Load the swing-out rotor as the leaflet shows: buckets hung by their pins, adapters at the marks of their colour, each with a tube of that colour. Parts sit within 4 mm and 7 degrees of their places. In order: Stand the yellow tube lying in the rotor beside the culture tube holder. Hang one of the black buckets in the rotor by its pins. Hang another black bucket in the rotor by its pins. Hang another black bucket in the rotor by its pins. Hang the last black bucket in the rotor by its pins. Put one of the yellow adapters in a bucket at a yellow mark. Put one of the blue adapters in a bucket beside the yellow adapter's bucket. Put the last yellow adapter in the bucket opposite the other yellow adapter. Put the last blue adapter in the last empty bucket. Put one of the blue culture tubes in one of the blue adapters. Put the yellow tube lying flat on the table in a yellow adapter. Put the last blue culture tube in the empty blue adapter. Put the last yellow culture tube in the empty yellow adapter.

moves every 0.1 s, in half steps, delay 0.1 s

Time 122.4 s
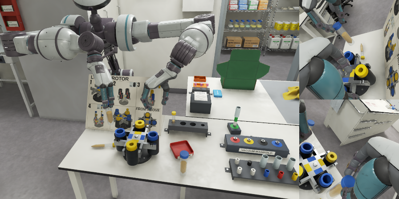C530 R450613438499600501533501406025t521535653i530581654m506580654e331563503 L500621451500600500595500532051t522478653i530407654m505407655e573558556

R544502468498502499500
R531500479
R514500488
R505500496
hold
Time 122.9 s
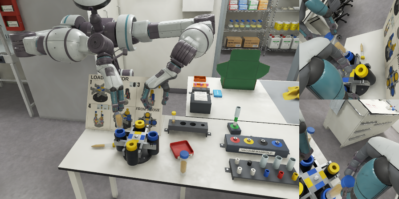C530 R460613432499600500533501405025t521535653i530581654m506580654e344564501 L500621451500600500595500532051t522478653i530407654m505407655e573558556

hold
R497510500496500499500
R497522500493498500500
R497528500494498501500
R500526500497500500500
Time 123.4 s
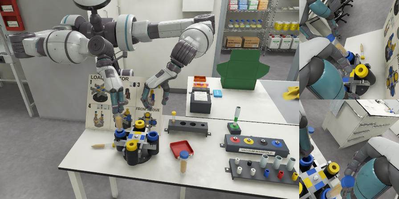C530 R459616432499600497533497406025t521535653i530581654m506580654e342565501 L500621451500600500595500532051t522478653i530407654m505407655e573558556

R500528500
R500534500
R500540500
R500544500
R500548500
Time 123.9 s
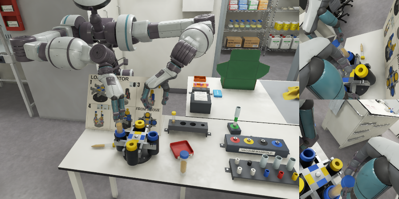C530 R459625432499600496533497406025t521535653i530581654m506580654e342569500 L500621451500600500595500532051t522478653i530407654m505407655e573558556

R500550500
R500550500
R501546498
R501538498
R500528500
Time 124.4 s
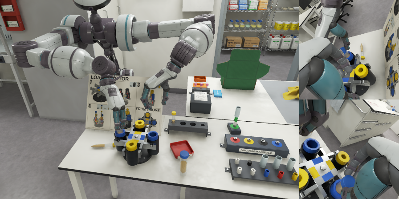C530 R459637432499600497533497406025t521535653i530581654m506580654e342575500 L500621451500600500595500532051t522478653i530407654m505407655e573558556

hold
hold
R500504500
hold
Rt502511498i499492498m500496499
Rt501504499i500497499m500499499
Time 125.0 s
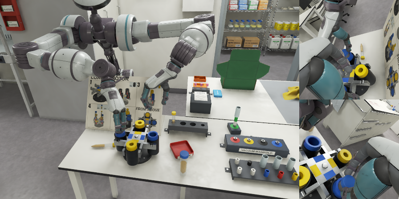C530 R459639432499600496533497406025t521535653i530581654m506580654e342577500 L500621451500600500595500532051t522478653i530407654m505407655e573558556

Rt500499500i500501500m500501500
hold
Rt500499500i500501500m500501500
Ri500501500m500501500
R500500500t500497500i500503500m500503500
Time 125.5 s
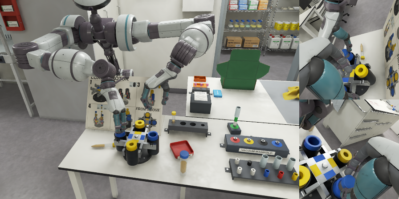C530 R459640432499600496533497406029t521533653i530583654m506582654e342577500 L500621451500600500595500532051t522478653i530407654m505407655e573558556

Rt500497500i500504500m500504500
Ri500502500
Rm500503500
R499496502t500501500i499499500m500499500
R492478501500502500500m500499500
R478464506500504500500t501507499i500497499m500498499
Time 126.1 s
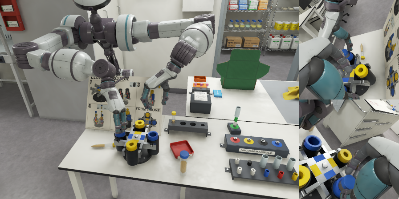C530 R459638432499600496533497405034t521531653i530586654m506585654e342577500 L500621451500600500595500532051t522478653i530407654m505407655e573558556

R447480513501510498500t500499500i500501500m500501500
R419516521504516498500t500504500i500497500m500499500
R406548524504520498500t500498501i500501501m500500501
R412566523504520498500t500501500
R432588516504522498500t500498501i500502501
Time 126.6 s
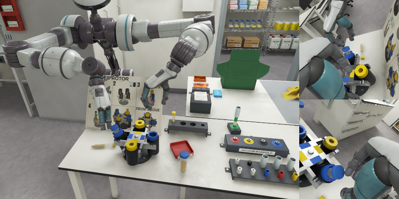C530 R443640437501600497521497402030t522534653i530583654m506584654e329576503 L499621451500600500595500532051t522478653i530407654m505407655e573558556

R453594509504522498500t500498500
R471588508504518498500
R481576505503514500500
R488558503502510501500
R494540501500508500500
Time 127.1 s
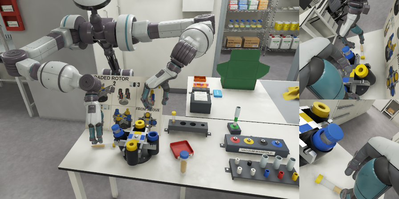C530 R433662439502600500505500400032t521532653i530584655m506584655e322589506 L500621451500600500595500533051t522478653i530407654m505407655e573558556

R497520500
hold
hold
hold
hold
